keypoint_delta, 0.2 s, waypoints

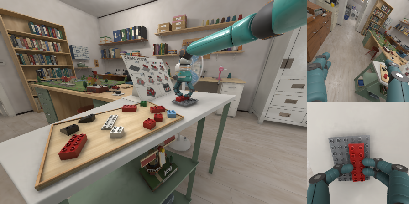R 174 167 580, 2 100 -2, -62 3 78, 19, tips 0 -18 129, 12 17 130, -12 18 130. L -332 -178 -350, -66 37 65, 54 -37 76, 126, tips 0 75 145, 12 -74 147, -12 -74 147. Base. Head -45 19. Camera 201, 0 33 95, 100 0 0

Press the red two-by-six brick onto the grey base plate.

R502506498489501514507499491t500506496i500496498m500496498 L500500500 B500500500
